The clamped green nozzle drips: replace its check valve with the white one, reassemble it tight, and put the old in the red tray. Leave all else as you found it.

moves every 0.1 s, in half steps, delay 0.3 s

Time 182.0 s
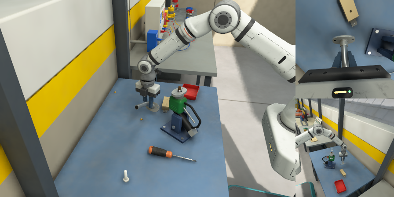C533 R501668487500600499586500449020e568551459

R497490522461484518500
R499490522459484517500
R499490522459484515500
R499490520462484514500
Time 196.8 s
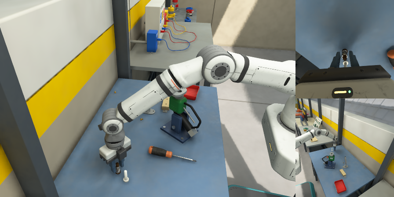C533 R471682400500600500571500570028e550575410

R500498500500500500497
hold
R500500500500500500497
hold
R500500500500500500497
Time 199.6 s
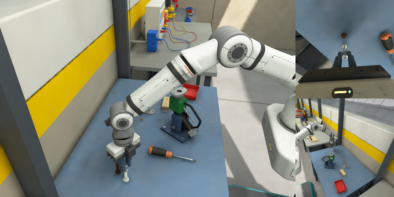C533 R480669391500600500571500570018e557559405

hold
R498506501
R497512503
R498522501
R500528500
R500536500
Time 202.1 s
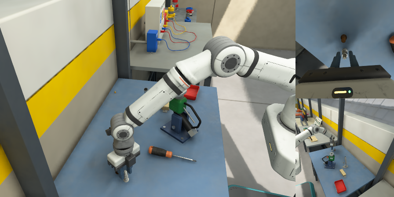C533 R480679391500600500571500570027e554565405

hold
R500500500500500500493
hold
hold
hold
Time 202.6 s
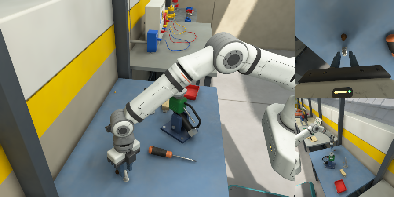C533 R480676391500600500571500570027e555564405

R500500500500500500493
hold
R500498500500500500496
R500498500
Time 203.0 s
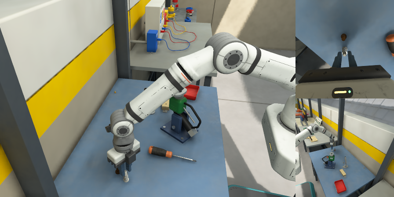C533 R480676391500600500571500570013e555564405

R500498500500500500497
hold
R500500500500500500497
R500500500500500502497
R500500500500500502497
R500498500500500500497
R502500500500500498497
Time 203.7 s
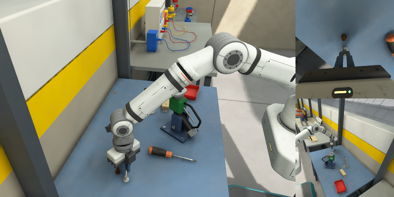C533 R480676391500600500571500570011e555564405

R502500500500500500497
R500500500500500500497
R500494500
R501474502500500500497
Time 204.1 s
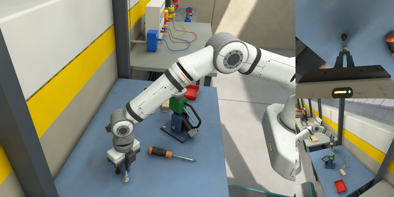C533 R480676391500600500571500570011e555564405

R506446508500500500497
R519424525500500500497
R533416545500500500497
R547420562500500500497
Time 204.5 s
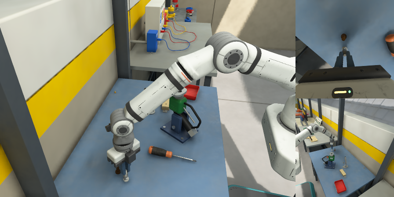C533 R480673392500600500571500570011e556560406

R555430574500500500497
R558438579500500500497
R558438579500500498497
R558436579500500498497
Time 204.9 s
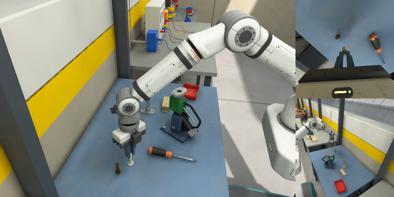C533 R488657402499600500571500570011e565543412

R558438579500500498497
R558438579500502500497
R558438579500502500497
R558436579500500498497
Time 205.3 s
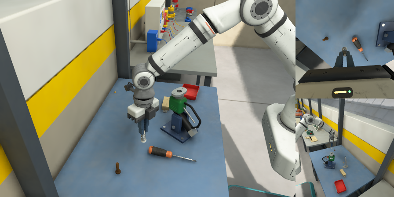C533 R499644418499600500571501570011e577529421

R558438579500500498497
R558438579502500499497
R559438580502500499497
R558436579500500500497
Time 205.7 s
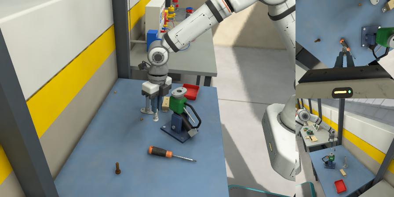C533 R511631434500600499572501570011e590519428

R558440577500500500497
R556458577500500500497
R553480572500500498497
R543506561500502498497
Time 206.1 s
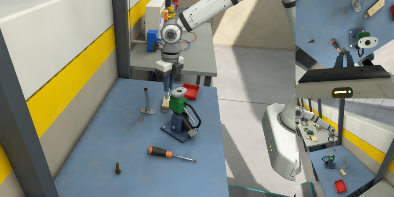C533 R524618451499600499572501570011e604511433

R531524544502500499497
R517534524502500500497
R506536508500500500497
R500524500500500500497
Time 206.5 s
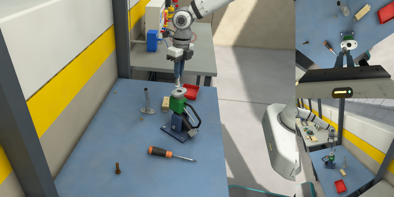C533 R534615464500600499572501569011e609510436

R498508500500500500497
R500500500500500500497
R502500500500500500497
R500500500500500500497
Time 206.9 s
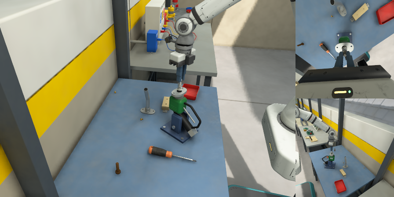C533 R535621466500600500572500570010e607511437

R500498500500500500497
R500498500500500500497
R500500500500500500497
R500500500500500500497
